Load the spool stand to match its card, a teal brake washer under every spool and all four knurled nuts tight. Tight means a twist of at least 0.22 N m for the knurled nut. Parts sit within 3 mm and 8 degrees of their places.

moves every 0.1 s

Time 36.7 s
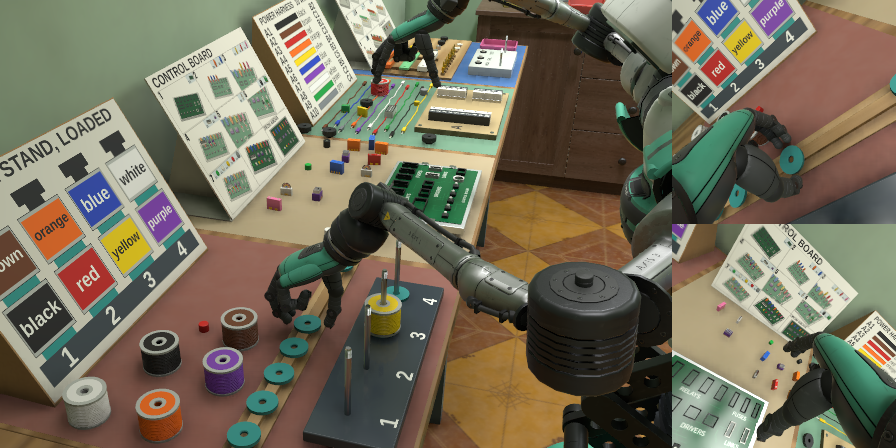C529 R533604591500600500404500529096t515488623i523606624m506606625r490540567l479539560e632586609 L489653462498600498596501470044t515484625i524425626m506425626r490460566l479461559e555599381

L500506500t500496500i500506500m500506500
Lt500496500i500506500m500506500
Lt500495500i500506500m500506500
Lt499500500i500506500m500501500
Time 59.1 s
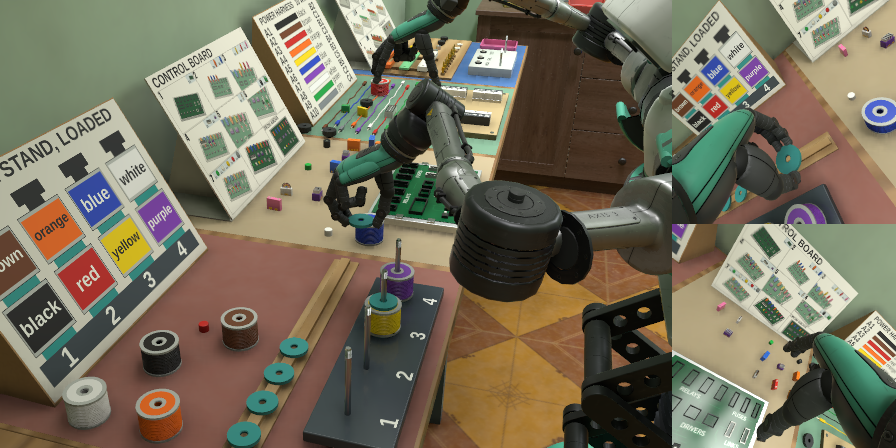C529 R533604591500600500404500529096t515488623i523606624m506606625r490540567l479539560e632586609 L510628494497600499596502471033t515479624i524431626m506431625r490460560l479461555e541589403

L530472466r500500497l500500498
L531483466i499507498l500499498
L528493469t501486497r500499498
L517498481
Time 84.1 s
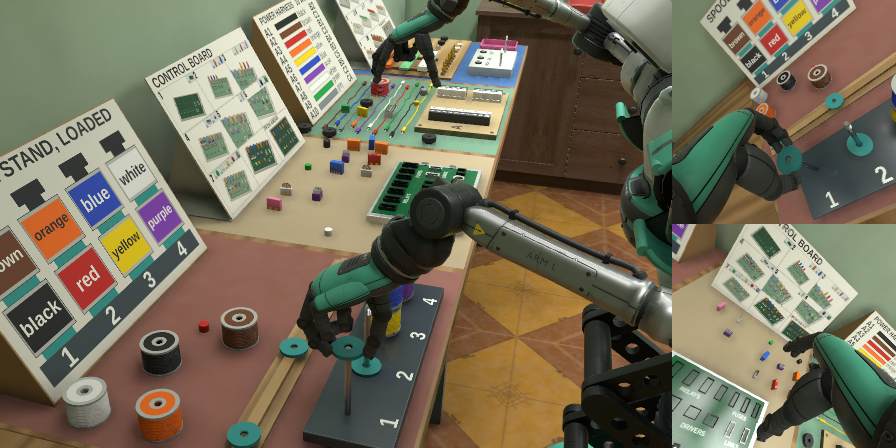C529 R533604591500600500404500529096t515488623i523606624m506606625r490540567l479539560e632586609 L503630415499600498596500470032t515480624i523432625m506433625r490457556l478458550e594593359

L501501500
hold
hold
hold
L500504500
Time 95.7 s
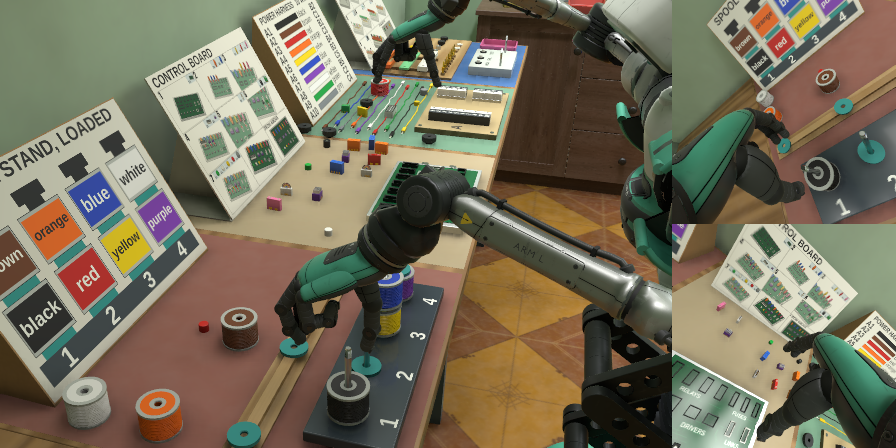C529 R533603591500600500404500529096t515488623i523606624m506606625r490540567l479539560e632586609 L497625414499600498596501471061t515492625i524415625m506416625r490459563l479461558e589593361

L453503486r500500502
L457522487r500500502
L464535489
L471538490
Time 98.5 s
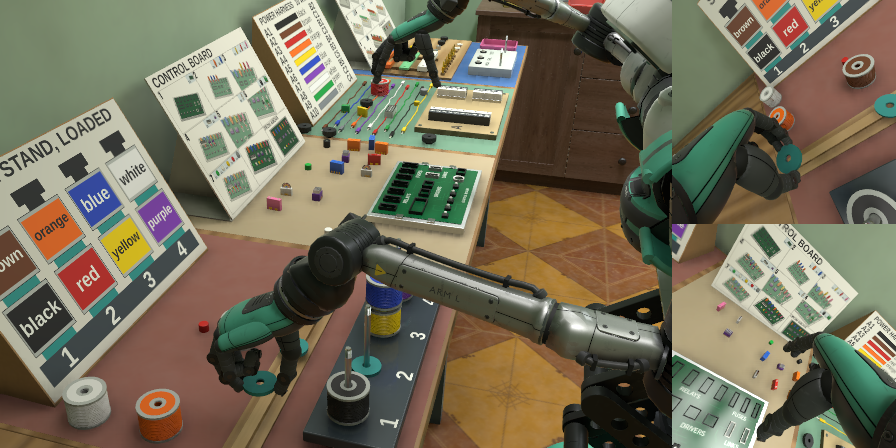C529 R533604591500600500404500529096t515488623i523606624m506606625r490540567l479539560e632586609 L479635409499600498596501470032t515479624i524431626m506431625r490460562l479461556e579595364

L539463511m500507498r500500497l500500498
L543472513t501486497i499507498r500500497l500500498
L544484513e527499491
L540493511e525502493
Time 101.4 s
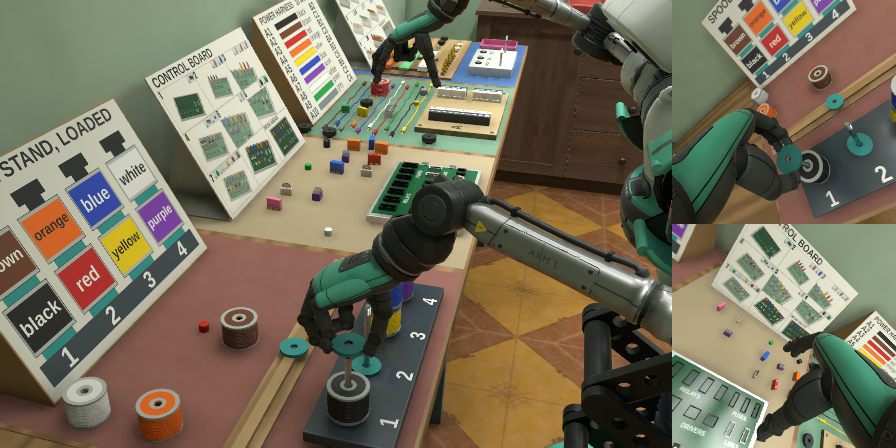C529 R533604591500600500404500529096t515488623i523606624m506606625r490540567l479539560e632586609 L503629415499600498596500470032t515479624i523431625m506432625r490458556l478459551e595593359

L501501500
L501503500
L500503500
L500503500
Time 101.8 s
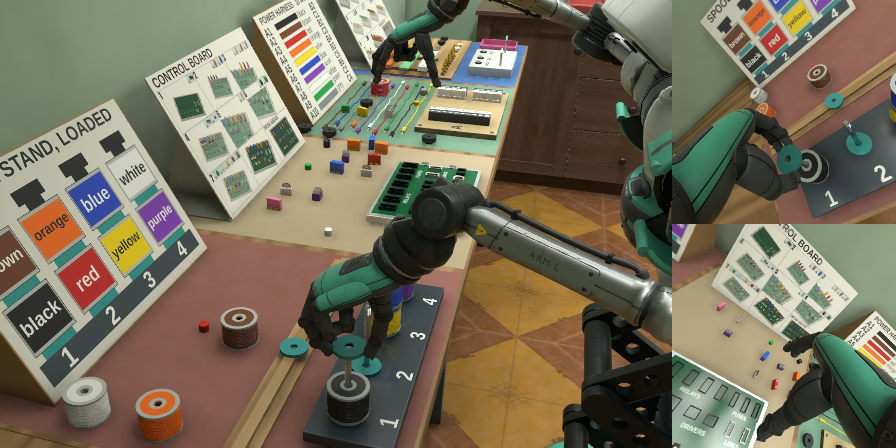C529 R533604591500600500404500529096t515488623i523606624m506606625r490540567l479539560e632586609 L503630415499600498596500470032t515479624i523431625m506432625r490458556l478459551e595593359

hold
hold
hold
L500504500
L501510500
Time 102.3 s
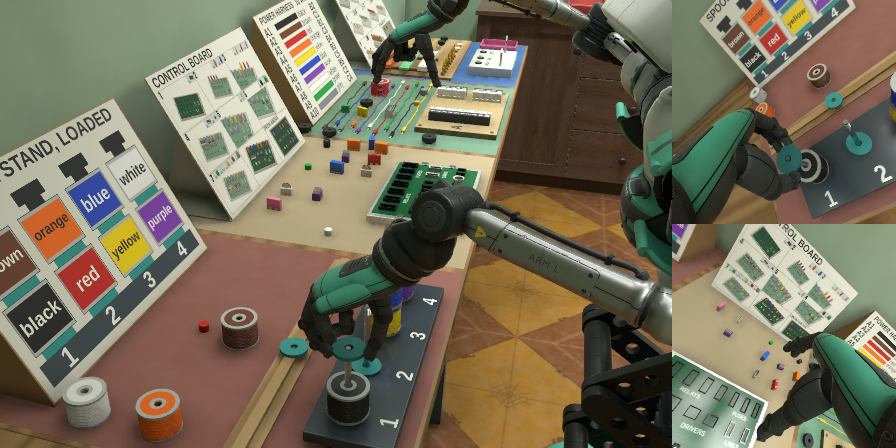C529 R533604591500600500404500529096t515488623i523606624m506606625r490540567l479539560e632586609 L503631415499600498596500470032t515479624i523431625m507432625r490458556l478459551e595593359

L501518500
L500523500
L500521500
L501513500
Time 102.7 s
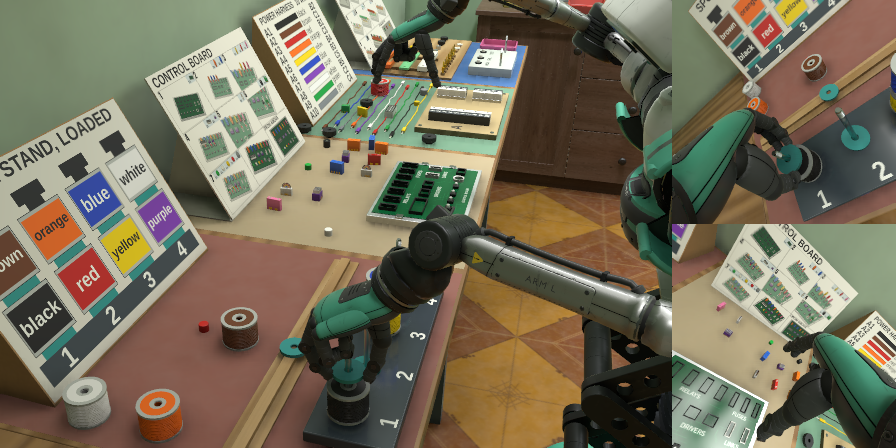C529 R533604591500600500404500529096t515488623i523606624m506606625r490540567l479539560e632586609 L503639415499600498596500470032t515479624i523431625m507432625r490458556l478459551e596593359

hold
hold
L500500500
hold
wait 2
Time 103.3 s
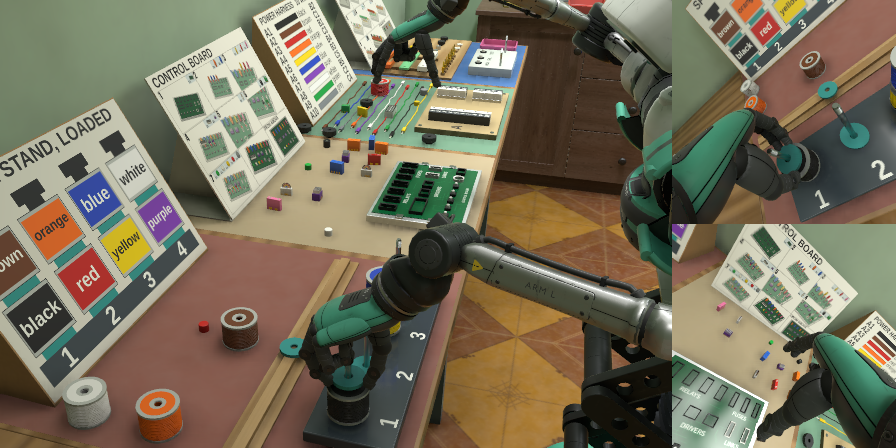C529 R533604591500600500404500529096t515488623i523606624m506606625r490540567l479539560e632586609 L503641415499600498596500470032t515479624i523431625m507432625r490458556l478459551e596593359

L500500500500501500500t500493499i500504500m500504499
L500500500500502500500t500499500i500500501m500501500
L500499500t500501500i500499500m500499500
L500498500500499501500t500501500i500498499m500498500
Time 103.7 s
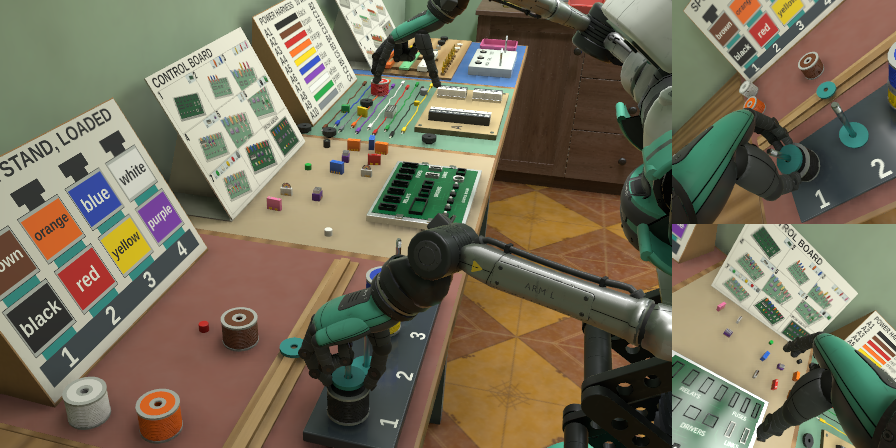C529 R533604591500600500404500529096t515488623i523606624m506606625r490540567l479539560e632586609 L503641415499600498595500469035t515481624i524430626m507430626r490458556l478459551e596593359

L500497500t500502500i500498499m500498500
L501494500500499500500t500503500i500497500m500497500
L501484500t500508500i500491500m500490500r500500503l500501503
L499473501t500512500i500486500m500485499r500501504
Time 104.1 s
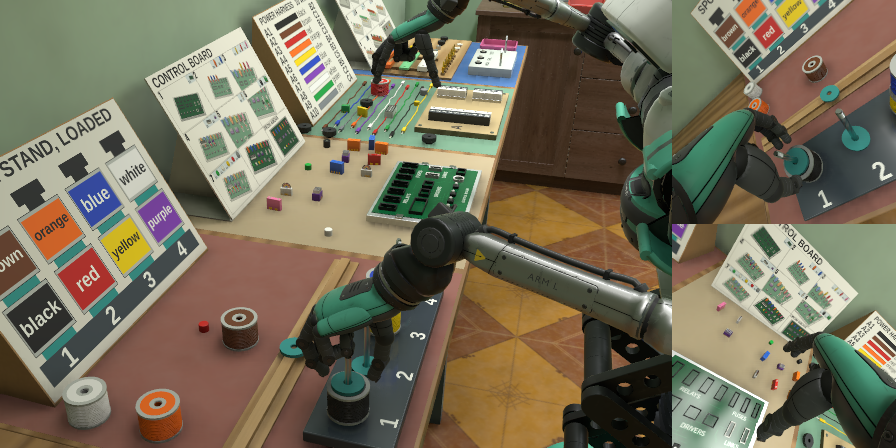C529 R533604591500600500404500529096t515488623i523606624m506606625r490540567l479539560e632586609 L503636415498600498596501470048t515486624i524423625m507423626r490458558l478459552e596593359

L495463506t500514500i500485500m500484499r500503504l501502506
L489460512t500508500i500490500r500501505l500501504
L478473524m500495500r500501504l500500502
L469491535r500499503l500500502
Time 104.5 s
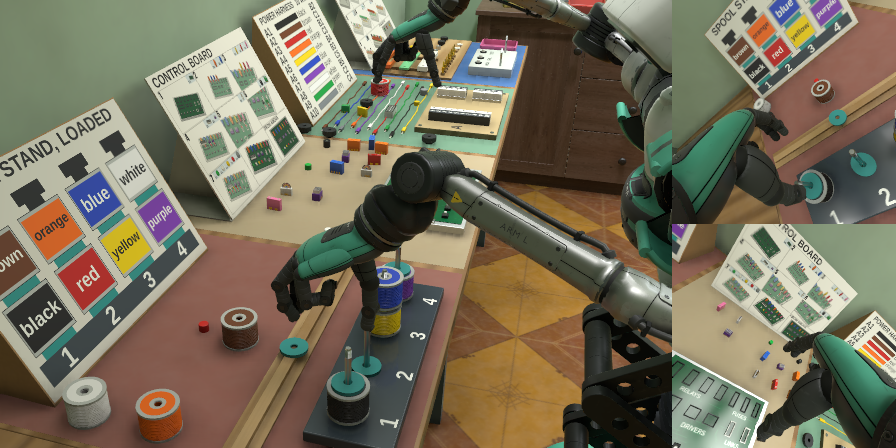C529 R533603591500600500404500529096t515488623i523606624m506606625r490540567l479539560e632586609 L496623423499600498595501470071t515496624i524410625m507410625r490460563l478460557e586593361

L464503540r500500502
L464508540r500500502
L465514539l501500501e459503525
L467519538l501500501e463502527
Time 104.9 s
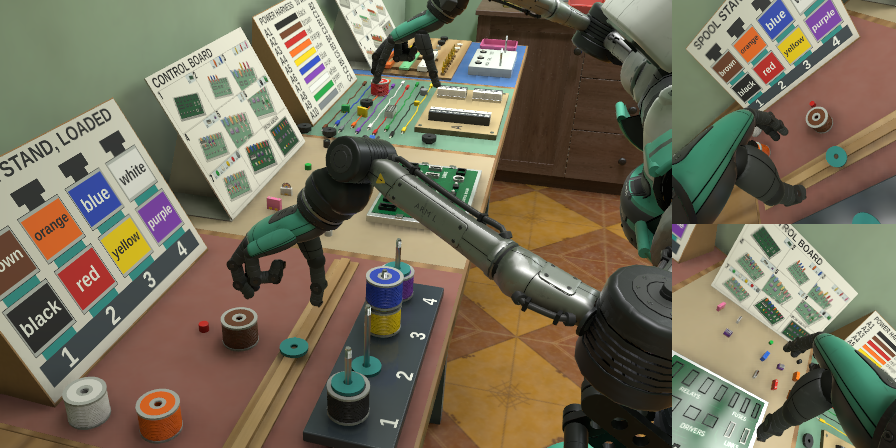C529 R533603591500600500404500529096t515488623i523606624m506606625r490540567l479539560e632586609 L481627440499600498595500470072t515496624i524410625m507410625r490460566l479461559e565595372

L467521537
L467522536l500500501
L469520533
L474517528
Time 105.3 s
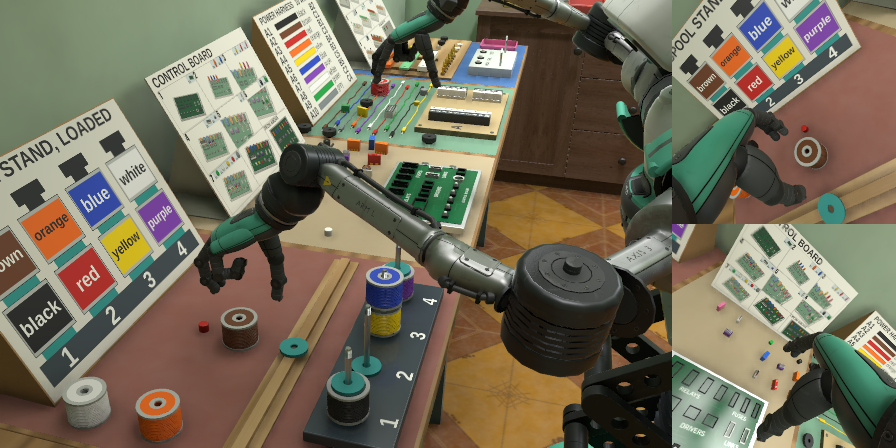C529 R533604591500600500404500529096t515488623i523606624m506606625r490540567l479539560e633586609 L468635455499600498595500470072t515496624i524410625m507410625r490460566l479461560e551597386

L486511516
L496504505
hold
hold
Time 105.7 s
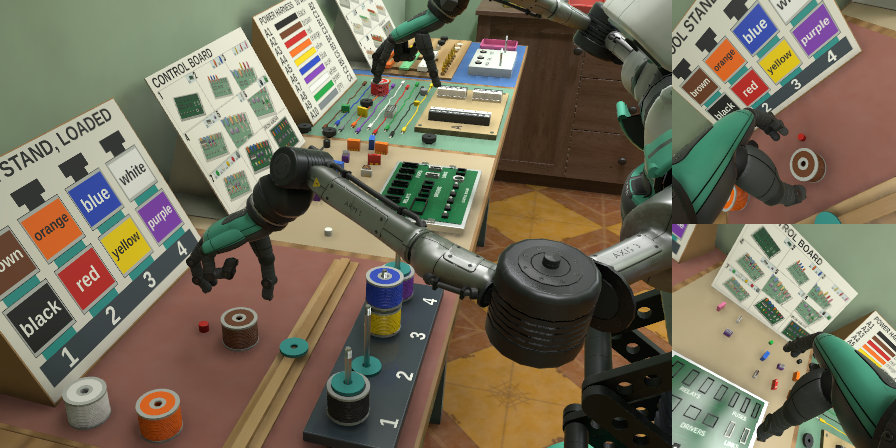C529 R533603591500600500404500529096t515488623i523606624m506606625r490540567l479539560e632586609 L465637458499600498595501470071t515496624i524410625m507410625r490460566l479461560e548598390

hold
hold
L499500499
L499500499
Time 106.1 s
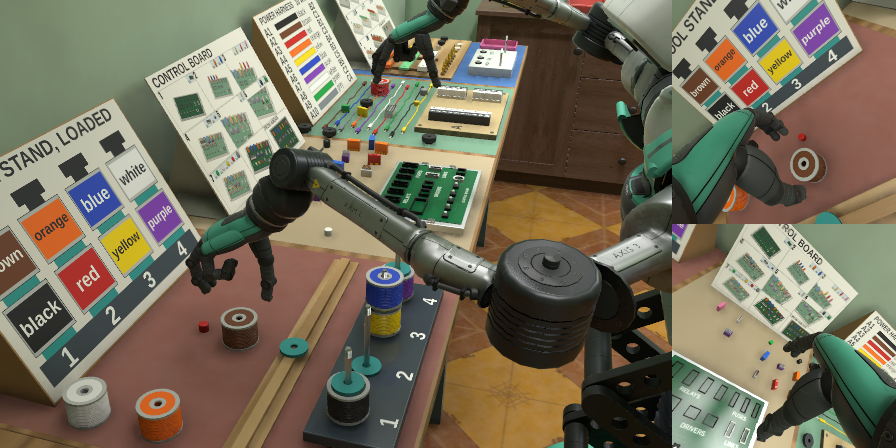C529 R533604591500600500404500529096t515488623i523606624m506606625r490540567l479539560e633586609 L465637457498600498596501470071t515496624i524410625m507410625r490460566l479461560e548598390

hold
hold
L500511500t500495500i500505500m500505500
L500523500500499500500
L500530500i500505500m500505500e501506498
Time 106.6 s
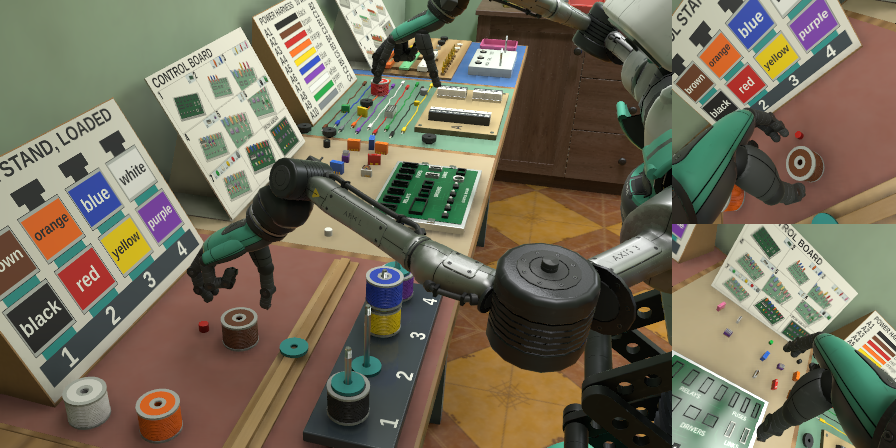C529 R533604591500600500404500529096t515488623i523606624m506606625r490540567l479539560e633586609 L465642458499600498596501471064t515493624i524414625m507413625r490460566l479461560e548600390

L501529500t500496500i500505500m500505500
L501522500t500496500i500505500m500505500
L500514500t500496500i500505500m500505500
L500507500t500496500i500505500m500505500
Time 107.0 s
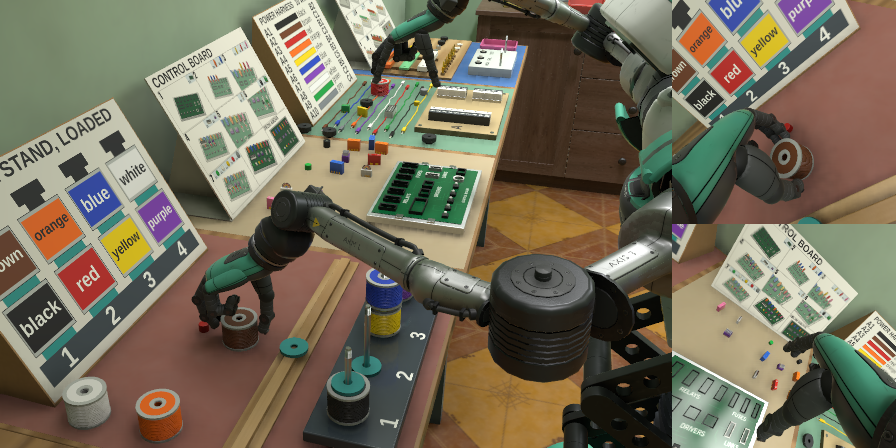C529 R533603591500600500404500529096t515488623i523606624m506606625r490540567l479539560e632586609 L465652458498600498596501471054t515489624i524420625m507419625r490460566l479461560e548602390

Lt500496500i500505500m500505500
Lt500496500i500505500m500505500
Lt500496500i500502500m500505500
Lt500499500m500501500
Lt500494499i499503499m500502499r500500499l500500499
Lt500489498i499505499m500504498r500500497l500500497
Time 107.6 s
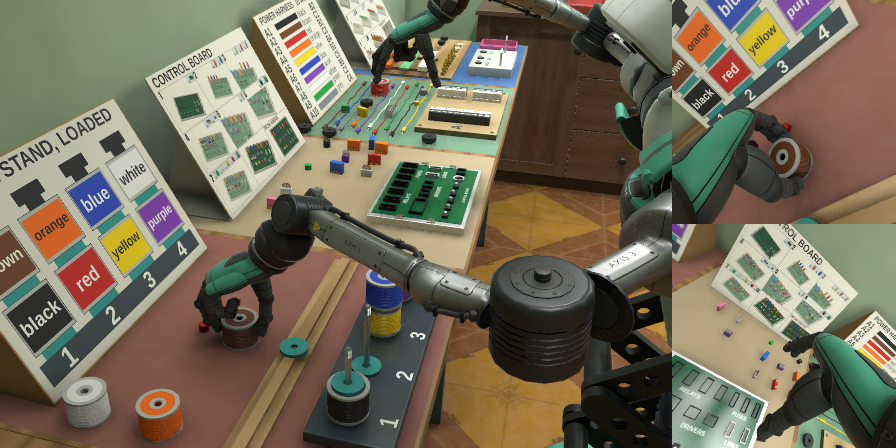C529 R533604591500600500404500529096t515488623i523606624m506606625r490540567l479539560e632586609 L465653458498600498596501471046t515486624i524424625m507424625r490460566l479461559e548603390

L501497500t501486498i499506499m500506498l501500497
L500486500r500500497
L501473499i500507499m499507499r500500497l501499498
L508463492l501500498
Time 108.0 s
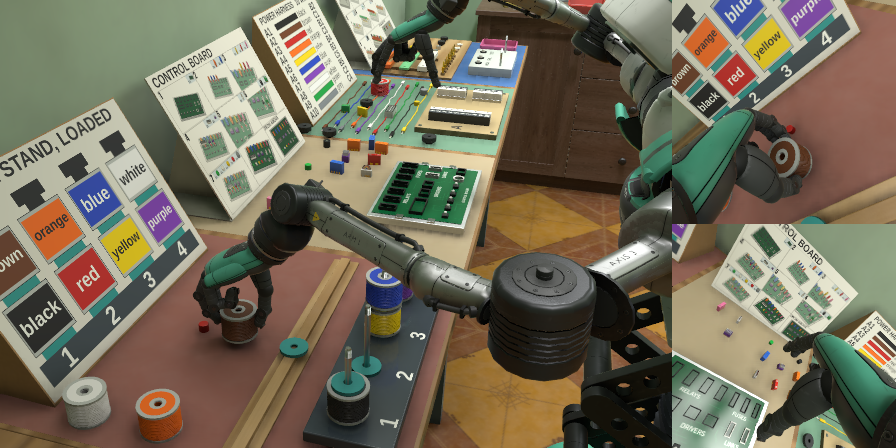C529 R533604591500600500404500529096t515488623i523606624m506606625r490540567l479539560e632586609 L465647457498600498596501471044t515484624i524425625m506425625r490460562l479460556e548601389

L516459483r500500497l500500498
L524463474l500500498
L529469468r500499497l500500498
L532473465
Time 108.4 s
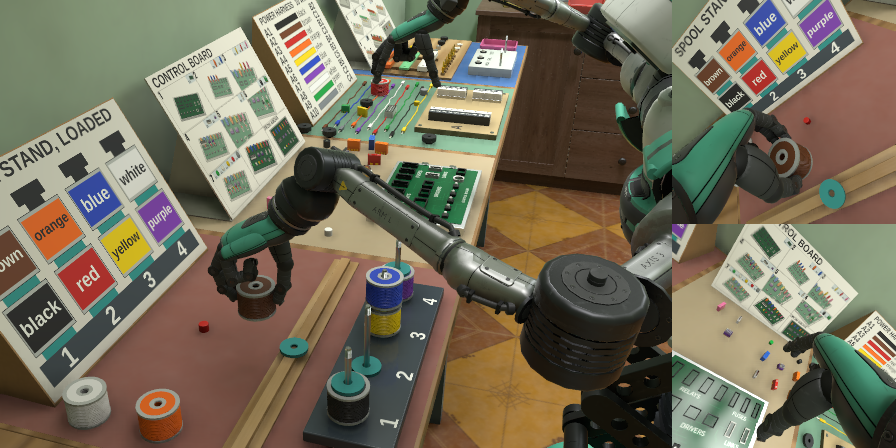C529 R533604591500600500404500529096t515488623i523606624m506606625r490540567l479539560e632586609 L474632447498600498596501471044t515484624i524425625m506425625r490460559l479460553e557597379

L533473464t500487498l500499498
L533473464r499499498
L533475464
L535482462
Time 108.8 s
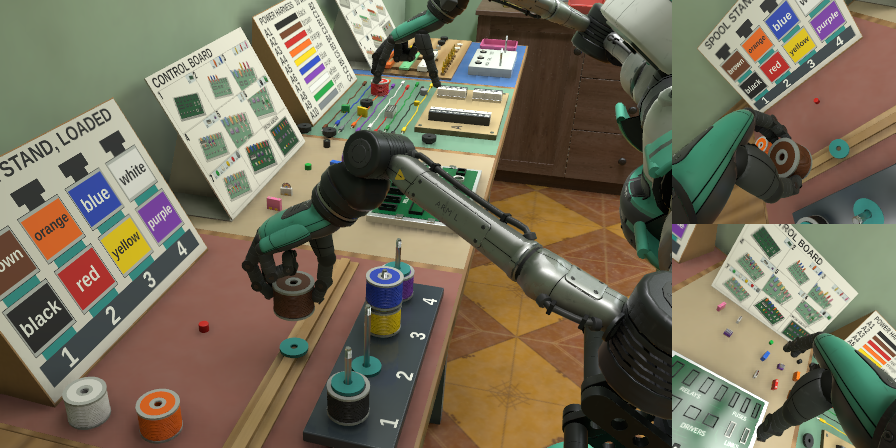C529 R533604591500600500404500529096t515488623i523606624m506606625r490540567l479539560e632586609 L488622432498600498596502471044t515484624i524425625m506425625r490458556l478459551e572594368

L535489461m500506498r500498499l500499499
L533494464
L528496470
L517498482
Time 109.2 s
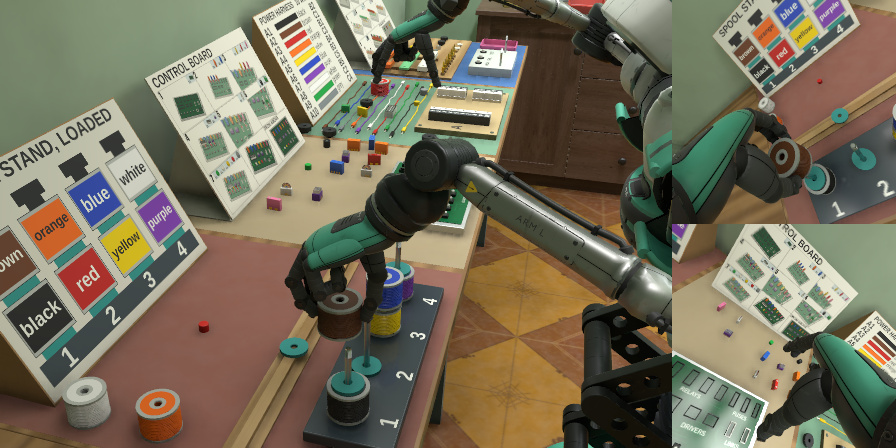C529 R533603591500600500404500529096t515488623i523606624m506606625r490540567l479539560e632586609 L502619417498600498596501471044t515484624i524425625m506425625r490457556l478458551e591592360

hold
hold
hold
L500506500
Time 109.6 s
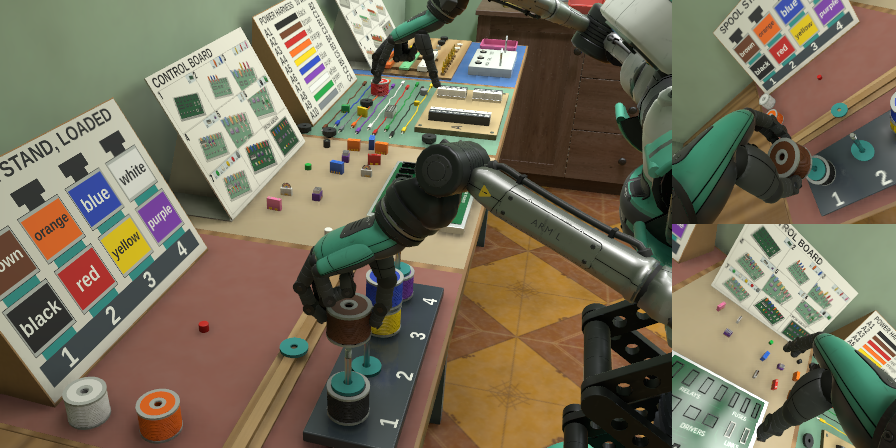C529 R533604591500600500404500529096t515488623i523606624m506606625r490540567l479539560e632586609 L503619416499600498596501471044t515484624i524425625m506425625r490457555l478458551e593592360

L501511500
L501511500e502504499
L500507500
L500505500
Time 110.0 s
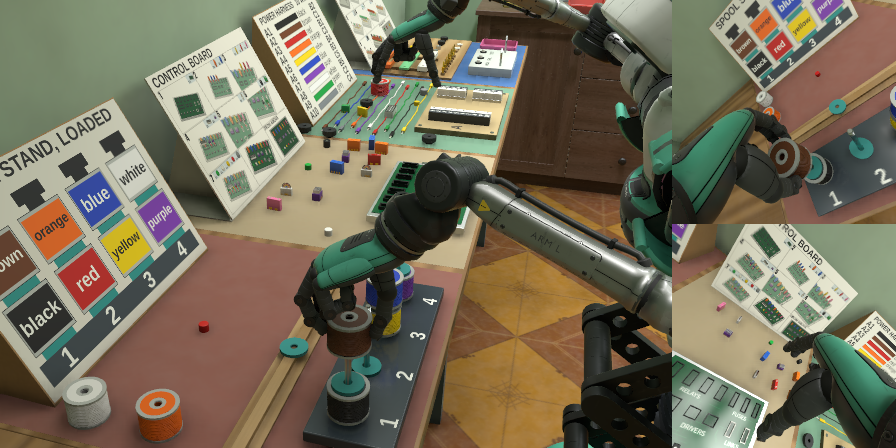C529 R533603591500600500404500529096t515488623i523606624m506606625r490540567l479539560e632586609 L503623415499600498596501471044t515484624i524425625m506425625r490457555l478458551e594593360

L500505500
L500506500
L501509500
L501520500
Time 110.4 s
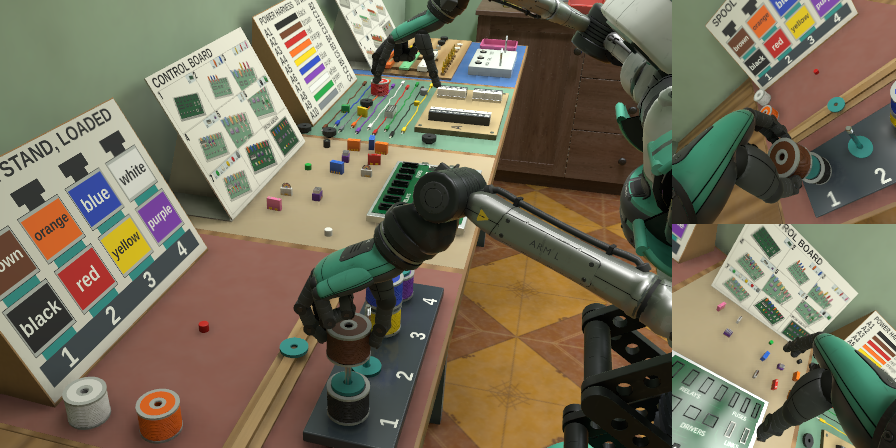C529 R533604591500600500404500529096t515488623i523606624m506606625r490540567l479539560e632586609 L503626415499600498596501471044t515484624i524425625m506425625r490457555l478458551e594593359

L500529500
L500524500
L501513500
L501505500500500501500t502487498i498507499
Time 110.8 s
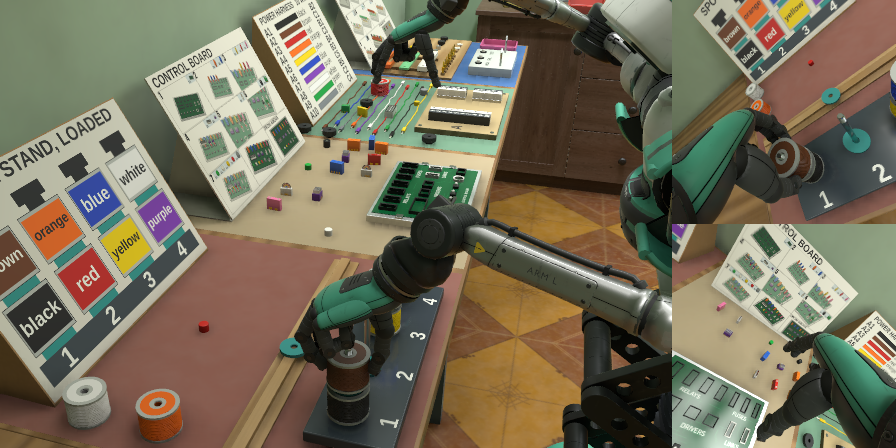C529 R533604591500600500404500529096t515488623i523606624m506606625r490540567l479539560e632586609 L503636415499600498596501471044t515484624i524425625m506425625r490457555l478458551e596593359

hold
hold
hold
L500500500500501500500t500493500i500504500m500503500
